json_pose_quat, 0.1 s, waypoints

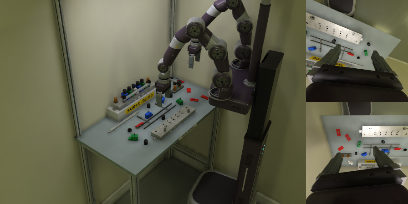R 336 -97 342, 0 0 -100, 0 100 0, 94. L 357 289 274, 0 0 -100, 0 100 0, 94. Base. Camera -394 1770 1382, 40 -72 -56, -88 -48 0
{"right": {"position": [0.336, -0.097, 0.342], "rotation": [0.001, 0.000, -1.000, 0.000], "gripper": 0.094}, "left": {"position": [0.357, 0.289, 0.274], "rotation": [0.001, 0.000, -1.000, 0.000], "gripper": 0.094}, "base": [0.000, 0.000, 0.000]}

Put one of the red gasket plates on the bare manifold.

{}
